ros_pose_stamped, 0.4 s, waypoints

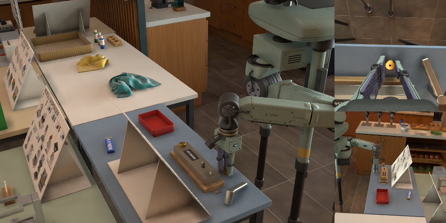R 472 212 820, 0 0 -100, -18 98 0, 23. Base. Camera 951 1171 1621, -24 -85 -47, -95 29 -4
pose: {position: {x: 0.4716, y: 0.2124, z: 0.8201}, orientation: {x: 0.091, y: -0.996, z: -0.001, w: 0.000}}
gripper: {position: 0.0227}
base: {forward: 0.0000, left: 0.0000, turn_left: 0.000}

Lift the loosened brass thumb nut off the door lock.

pose: {position: {x: 0.4719, y: 0.2119, z: 0.8187}, orientation: {x: 0.087, y: -0.996, z: -0.002, w: 0.000}}
gripper: {position: 0.0339}
base: {forward: -0.0002, left: 0.0003, turn_left: 0.000}
